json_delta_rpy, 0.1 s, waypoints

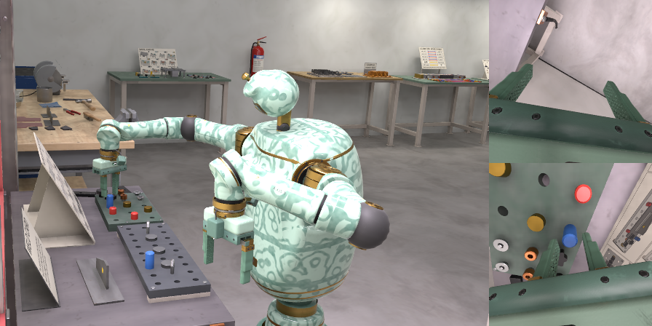R 482 -526 83, 0 0 -100, 87 50 0, 36. L 390 399 196, -1 0 -100, -34 94 0, 110. Base. Camera 819 1518 728, -37 -90 -25, -93 36 6

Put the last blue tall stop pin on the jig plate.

{"right": {"position": {"x": 0.0, "y": 0.0, "z": -20.0}, "rotation": {"roll": 0.0, "pitch": 0.0, "yaw": 0.2}, "grip": 0.34}, "left": {"position": {"x": 0.3, "y": 0.2, "z": 0.2}, "rotation": {"roll": 0.0, "pitch": 0.0, "yaw": 0.1}}, "base": {"forward": 0.3, "left": 0.0, "turn_left": 0.0}}
